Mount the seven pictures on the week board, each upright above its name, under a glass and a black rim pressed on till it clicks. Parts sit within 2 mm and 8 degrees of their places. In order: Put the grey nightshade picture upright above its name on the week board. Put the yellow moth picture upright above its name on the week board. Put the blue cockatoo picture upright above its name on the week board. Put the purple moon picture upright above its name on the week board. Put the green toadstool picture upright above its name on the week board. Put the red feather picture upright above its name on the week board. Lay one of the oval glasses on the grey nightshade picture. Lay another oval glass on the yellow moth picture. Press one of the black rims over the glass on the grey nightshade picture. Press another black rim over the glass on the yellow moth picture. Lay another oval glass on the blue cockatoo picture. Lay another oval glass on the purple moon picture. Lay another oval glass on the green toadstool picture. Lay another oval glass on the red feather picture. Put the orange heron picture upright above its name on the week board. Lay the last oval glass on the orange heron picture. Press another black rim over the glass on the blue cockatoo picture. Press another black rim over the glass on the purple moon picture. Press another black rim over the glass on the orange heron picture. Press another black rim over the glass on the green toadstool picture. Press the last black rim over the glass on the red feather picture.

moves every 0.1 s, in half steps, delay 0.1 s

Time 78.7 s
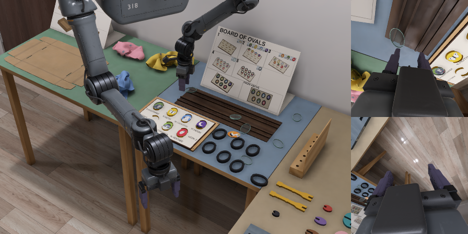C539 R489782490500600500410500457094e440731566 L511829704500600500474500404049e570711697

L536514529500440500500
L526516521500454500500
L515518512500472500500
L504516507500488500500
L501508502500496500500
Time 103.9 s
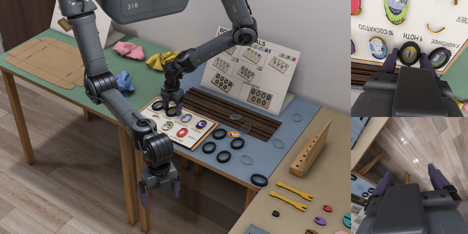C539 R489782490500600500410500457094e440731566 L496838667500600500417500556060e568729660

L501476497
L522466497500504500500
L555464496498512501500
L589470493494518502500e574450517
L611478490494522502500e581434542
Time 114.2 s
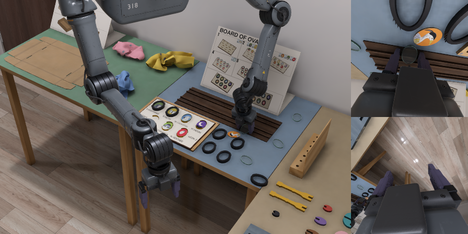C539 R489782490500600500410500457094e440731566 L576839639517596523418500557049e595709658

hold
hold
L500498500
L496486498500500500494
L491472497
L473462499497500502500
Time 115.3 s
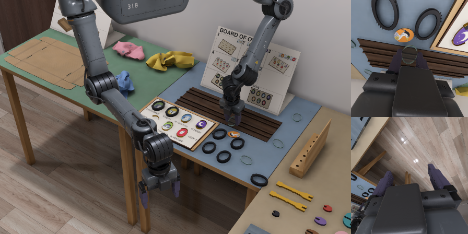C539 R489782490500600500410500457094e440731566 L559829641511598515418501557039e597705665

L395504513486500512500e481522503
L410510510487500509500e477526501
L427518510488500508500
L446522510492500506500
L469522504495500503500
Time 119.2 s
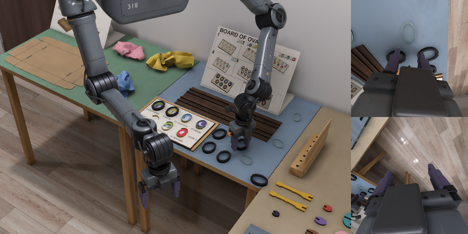C539 R489782490500600500410500457094e440731566 L567830599500600500412500453049e591713657

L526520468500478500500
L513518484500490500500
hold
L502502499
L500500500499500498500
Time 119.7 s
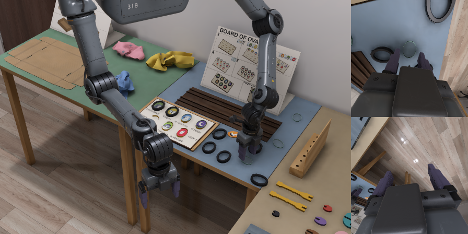C539 R489782490500600500410500457094e440731566 L573834593500600500419500441049e588717651

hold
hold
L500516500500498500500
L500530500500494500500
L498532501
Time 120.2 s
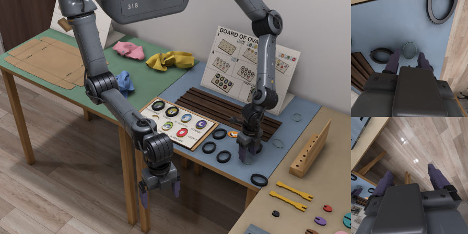C539 R489782490500600500410500457094e440731566 L573837593500600500420500440049e587718651

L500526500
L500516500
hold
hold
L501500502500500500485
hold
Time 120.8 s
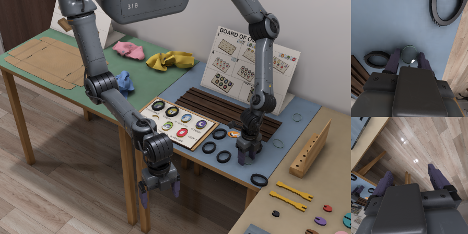C539 R489782490500600500410500457094e440731566 L572841593500600500421500439049e584720649

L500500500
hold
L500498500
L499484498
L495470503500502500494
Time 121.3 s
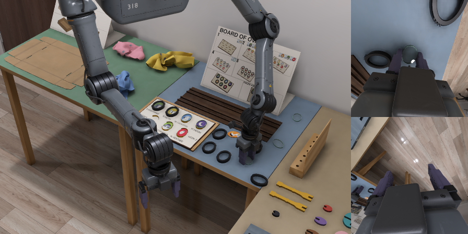C539 R489782490500600500410500457094e440731566 L572841593500600499421500439039e584720649

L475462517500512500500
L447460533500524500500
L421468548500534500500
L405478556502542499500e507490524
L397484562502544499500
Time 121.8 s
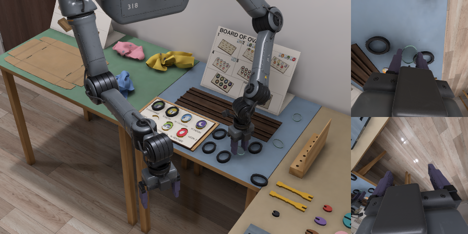C539 R489782490500600500410500457094e440731566 L562832599500600499412500453039e588716657

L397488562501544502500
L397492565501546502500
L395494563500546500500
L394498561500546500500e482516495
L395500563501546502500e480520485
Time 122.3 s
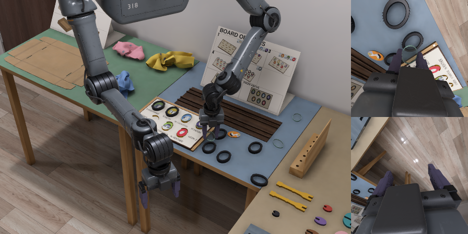C539 R489782490500600500410500457094e440730566 L533829617500600500400500495039e586717661

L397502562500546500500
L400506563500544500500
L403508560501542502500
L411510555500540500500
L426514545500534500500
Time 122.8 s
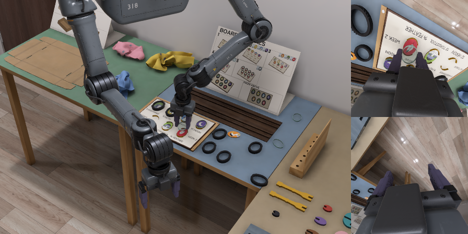C539 R489782490500600500410500457094e440731566 L505830634500600500407500537039e577725655

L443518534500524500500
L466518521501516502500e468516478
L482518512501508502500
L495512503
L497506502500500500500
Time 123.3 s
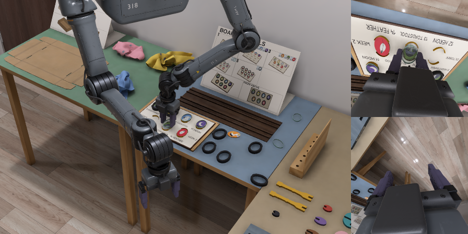C539 R489782490500600500410500457094e440731566 L492834642500600500417500556039e567730648

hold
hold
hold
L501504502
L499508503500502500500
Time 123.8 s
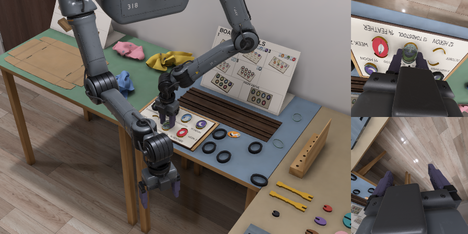C539 R489782490500600500410500457094e440731566 L491835642500600500417500556039e567730648

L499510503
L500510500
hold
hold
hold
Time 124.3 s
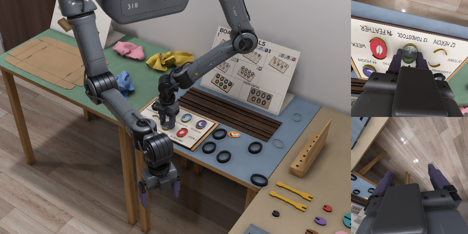C539 R489782490500600500410500457094e440731566 L491837642500600500418500557039e566731648

L500500500500500500510
L500500500500500500509
hold
hold
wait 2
L500492500
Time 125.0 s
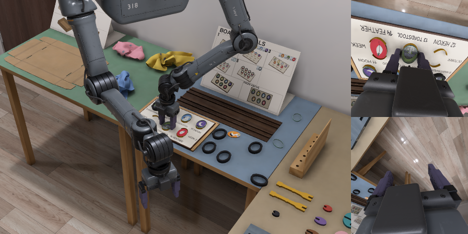C539 R489782490500600500410500457094e440731566 L491837642500600500418500557048e566731648

L500478500
L521470495500496500500
L554472490500488500500
L585478484500480500500
L604484478500474500500
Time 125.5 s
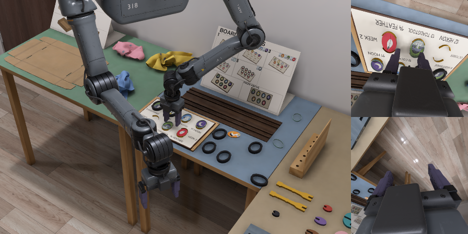C539 R489782490500600500410500457094e440731566 L499831641500600500414500551048e572728650

L611490476500472500500e569448531
L614492476500472500500e563448525
L616494475500472500500e557448527
L616496475500472500500e548450525
L616498475500472500500e542450520
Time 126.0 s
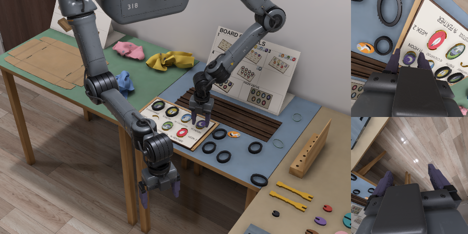C539 R489782490500600500410500457094e440731566 L530829634500600500404500527048e590714659

L616500475500472500500e536454514
L617500477500472500500e532458512
L616500475499472498500e527462508
L614502476499472498500
L614504476500472500500
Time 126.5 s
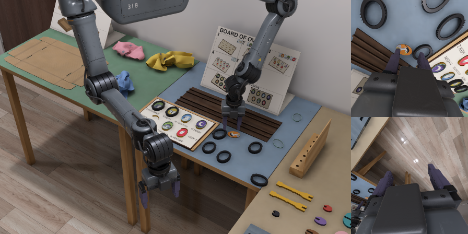C539 R489782490500600500410500457094e440731566 L562828628500600500400500500048e600701663

L617504477500472500500
L616506475500472500500
L610508477500474500500
L603510477500476500500
L587512482500478500500
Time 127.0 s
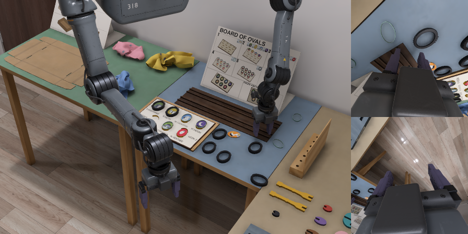C539 R489782490500600500410500457094e440731566 L594830621500600500403500474048e603697662

L572512485500482500500
L551514490502488499500
L529516493502492499500
L513514498
hold
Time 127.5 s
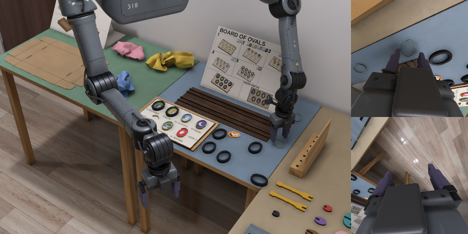C539 R489782490500600500410500457094e440730566 L609834618500600500408500461048e602700657

hold
hold
L500514500
L500528500e490518482
L497532499e488520479
L501526497
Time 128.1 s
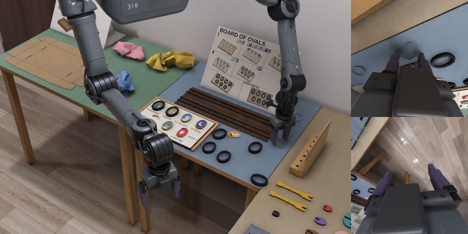C539 R489782490500600500410500457094e440731566 L609837618500600501408500462048e601703655

L500516500
hold
hold
hold
L502500499497500499486
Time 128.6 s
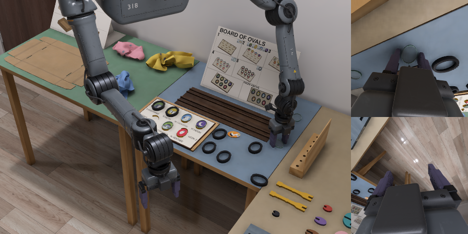C539 R489782490500600500410500457094e440731566 L609841618500600500408500462048e599705652

hold
L500500500500500500500
hold
hold
hold
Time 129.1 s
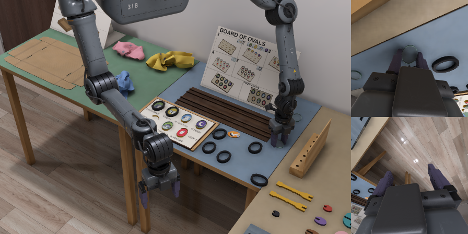C539 R489782490500600500410500457094e440731566 L609841618500600500408500462039e599705653

L500498500500500500494
L500486500
L496470501503502501500
L472462505503508501500
L441462509500516500500
L414470515500524500500
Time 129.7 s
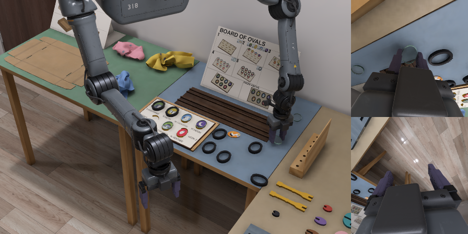C539 R489782490500600500410500457094e440731566 L605834618500600501406500466039e602701656

L396476514500530500500
L386484514500532500500
L383488516500532500500
L385492515501532502500e491512497
L386494517501532502500e488520489
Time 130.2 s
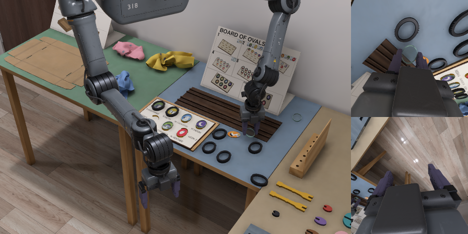C539 R489782490500600500410500457094e440731566 L575829622501600501400501494039e602699661

L386496514500532500500e483528490
L384498518500532500500e476536490
L385500515500530500500e471540486
L386502514500530500500e465544480
L386504517500532500500e459546475
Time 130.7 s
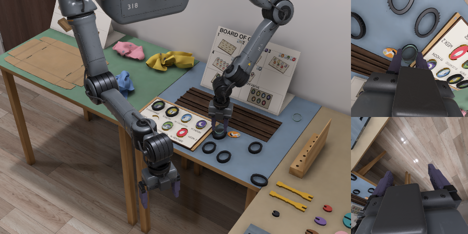C539 R489782490500600500410500457094e440731566 L543828626501600501403501524039e597707658

L386506517500532500500e455548472
L394510514500530500500e451548470
L407512512501526502500e451544470
L425514510501522502500
L441516509500518500500
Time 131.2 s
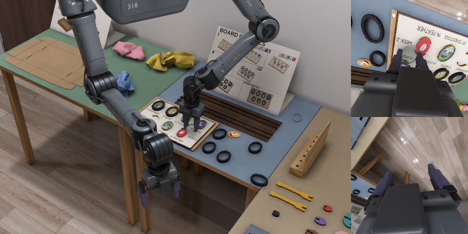C539 R489782490500600500410500457094e440731566 L515831630501600501413500550039e584720650

L463516506500510500500
L479516502500504500500
L493512500
L498506501
L500502500
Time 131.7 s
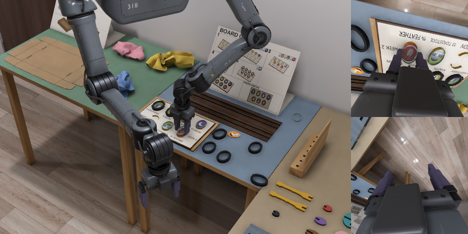C539 R489782490500600500410500457094e440731566 L507835632501600501417500556039e577725647

hold
hold
hold
L500504500498502501500
L500508500
L502510499498500501500
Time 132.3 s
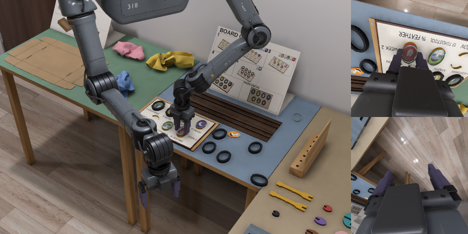C539 R489782490500600500410500457094e440731566 L507835631501600500417500556039e576725647

L500510500
hold
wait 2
L500500500500500500510
hold
hold
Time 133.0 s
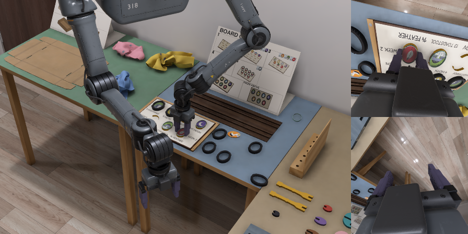C539 R489782490500600500410500457094e440731566 L507837631500600499417500556039e576726646

hold
hold
hold
L500494500
L500478500
L507470500500494500500
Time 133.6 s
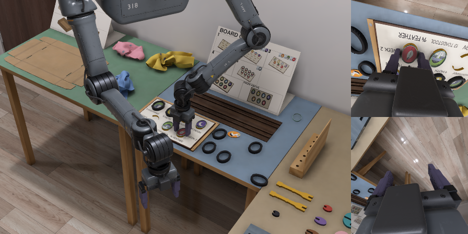C539 R489782490500600500410500457094e440731566 L507837631500600499417500556049e576725646

L520474501500482500500
L534480504500466500500
L549482501500448500500e531476542
L559486501500436500500e532472548
L566490501500430500500e529470553
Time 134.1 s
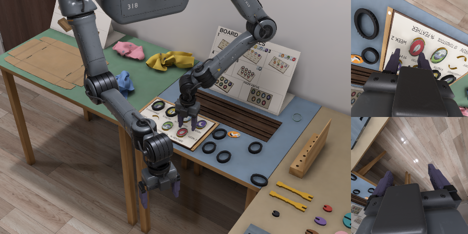C539 R489782490500600500410500457094e440731566 L514830632500600500406500534049e583721654

L567494503500428500500e523470552
L567496503500428500500e520470547
L569498502500430500500e518472541
L568500500500430500500e516474538
L566502501500428500500e512476533
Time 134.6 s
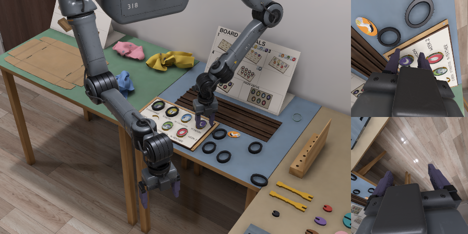C539 R489782490500600500410500457094e440731566 L533828632500600500406500467049e589712667

L567504503500428500500e512476528
L569506502500428500500e510478525
L568510500500428500500e506482520
L562512502500432500500e504488517
L554516502499442498500e501494512
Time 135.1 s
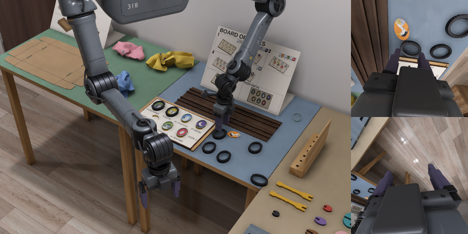C539 R489782490500600500410500457094e440730566 L552830632500600500449500414049e592706675

L540518502499458498500
L523518499500474500500
L511516498500488500500
hold
L498502501500500500500
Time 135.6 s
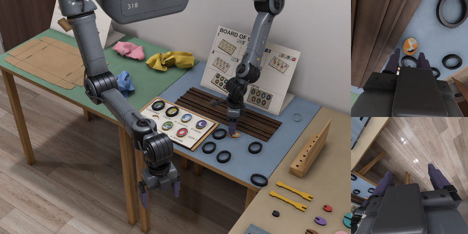C539 R489782490500600500410500457094e440730566 L561834633500600500482500402049e591707676

hold
hold
L502514499500502500500
L502528499
L499532498
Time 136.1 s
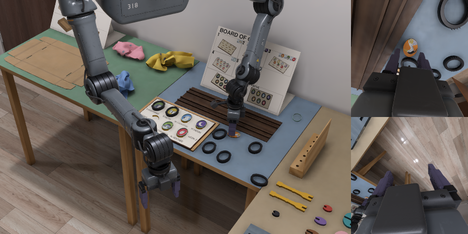C539 R489782490500600500410500457094e440730566 L561837633500600500482500402049e591708676

L499528498
L502516499
hold
hold
hold
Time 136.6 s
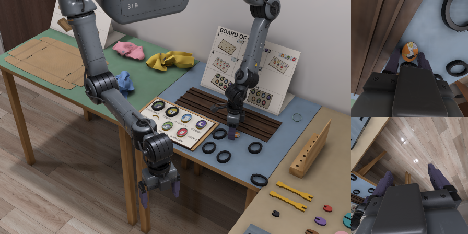C539 R489782490500600500410500457094e440730566 L561841632500600500481500402049e588711674

L500500500500500500485
hold
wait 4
L500498500
L500484500500500500494
L497468502500504500500
